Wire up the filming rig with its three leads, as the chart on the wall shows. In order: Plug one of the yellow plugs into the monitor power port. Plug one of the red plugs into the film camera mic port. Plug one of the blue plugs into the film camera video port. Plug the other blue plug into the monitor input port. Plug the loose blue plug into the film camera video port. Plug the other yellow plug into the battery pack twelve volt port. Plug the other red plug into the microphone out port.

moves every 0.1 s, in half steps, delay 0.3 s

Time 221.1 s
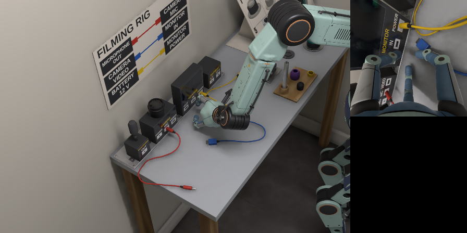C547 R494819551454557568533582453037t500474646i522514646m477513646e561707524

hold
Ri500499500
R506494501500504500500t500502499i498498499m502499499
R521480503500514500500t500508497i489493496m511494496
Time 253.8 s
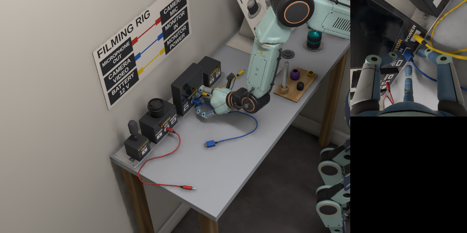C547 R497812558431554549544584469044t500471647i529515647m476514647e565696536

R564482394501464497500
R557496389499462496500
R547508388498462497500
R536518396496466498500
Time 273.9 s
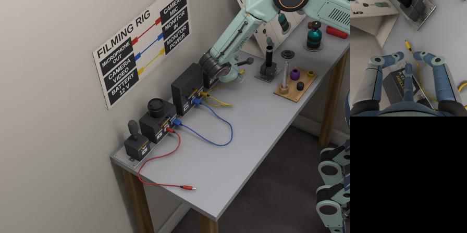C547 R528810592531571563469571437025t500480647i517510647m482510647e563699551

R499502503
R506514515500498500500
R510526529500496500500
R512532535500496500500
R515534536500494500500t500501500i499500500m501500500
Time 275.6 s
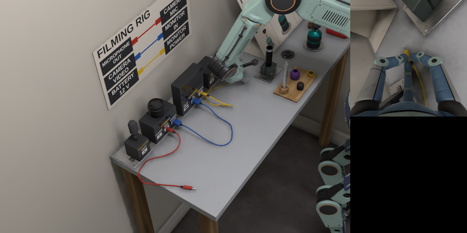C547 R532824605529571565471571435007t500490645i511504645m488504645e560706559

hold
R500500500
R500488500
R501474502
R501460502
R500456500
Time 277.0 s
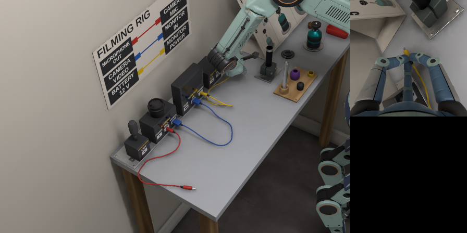C547 R532814605527570566475572435005t500491644i510504646m489504645e564699557

R499494484510450486500
R499496481508450487500
R499498481505450487500
R499502484505450487500
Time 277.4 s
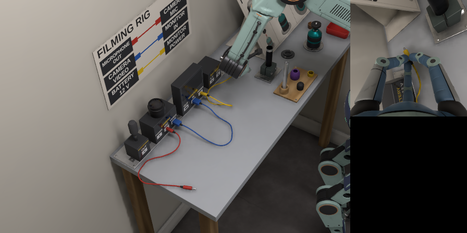C547 R532811602508563577502577436005t500491644i510503645m489504645e566694552

R498502482504450488500
R497502481501448487500
R498504482499450488500
R497506481498450489500
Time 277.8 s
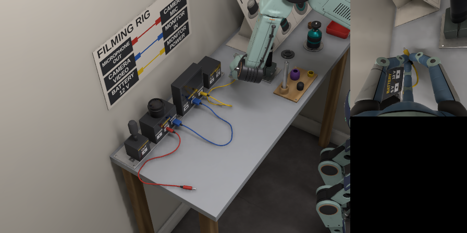C547 R530811597481561577537577448005t500491644i510503645m489504645e568691550

R494506480495448489500
R492508481493450490500
R490510482493448490500
R487512485494450492500
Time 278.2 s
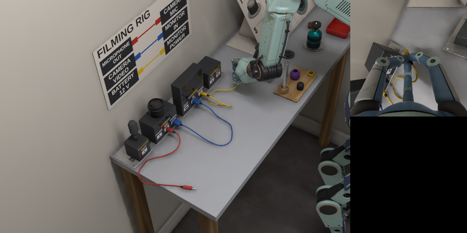C547 R528812593458565564560572466005t500491644i510503645m489504645e571687552

R481514493494458494500
R476514500495468496500
R482510502497482499500
hold
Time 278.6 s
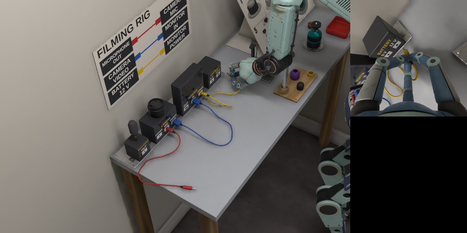C547 R525815589444570545573567486005t500491644i510503645m489504645e574686559

hold
hold
R490498510499500498500
R482498517
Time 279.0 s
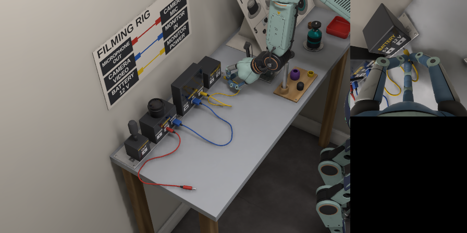C547 R523816589442570541573567490005t500491644i510503645m489504645e573687561

R484498516
R488500511
R488500508
R488500508
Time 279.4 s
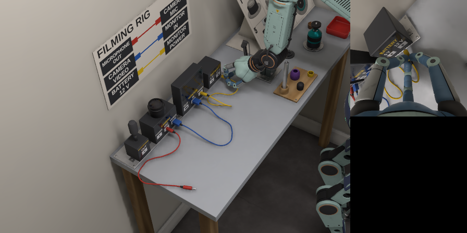C547 R520816592442571541574567489005t500491644i510503645m489504645e574686562

R490498507
hold
R495500503
hold
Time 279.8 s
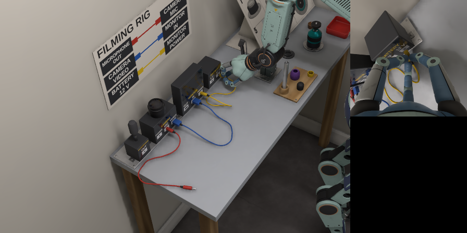C547 R519816593442571541574566489005t500492644i510505645m488506645e574687563

hold
R495500503
R493502504
R492502506
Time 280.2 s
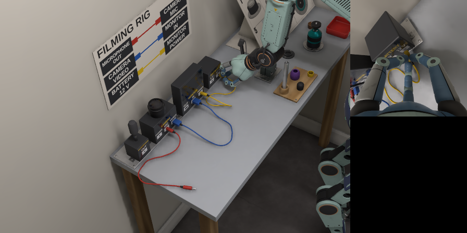C547 R518816593442571541574566489006t500492644i509505645m488506645e574687563

R490500507
R490498507
R491498508
hold
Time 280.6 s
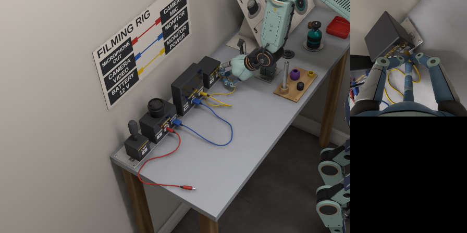C547 R518816594443571541574566489006t500492644i509505645m488508646e573687563

R492500506
Rt500501499i494497496m507498497
Rt500502499i493496496m508498497
Rt500502499
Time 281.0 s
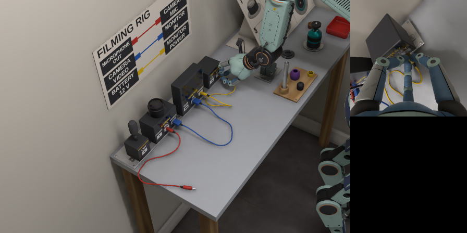C547 R517816594442571541574566489004t500492644i509505645m489504645e573687563

Rt500498500i496498497m505500498
R501500502499500503500t500492502i503502500m498504500
R501502502501506512500t500488503i507504501m494507501
R502506499503510519500i508505502m493507502
R505508497505512525500m493507502
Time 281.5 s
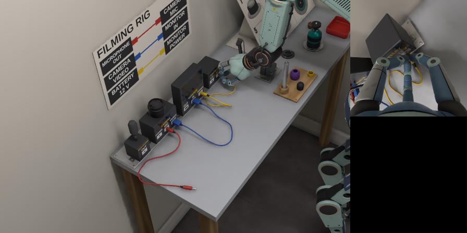C547 R517816594442571541574567489004t500492644i509505645m489503645e573687564

R505508497505514528500
R503506498505514525500m499501500
R503508498505514525500m501499500
R502508496506512527500
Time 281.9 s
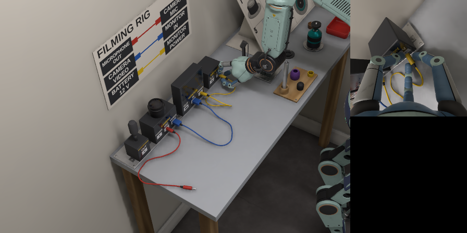C547 R517817594435560547562577485023t500481646i517510647m483510646e568694563

R503506498505512525500
R503504498503508515500
hold
R500500500501500502500
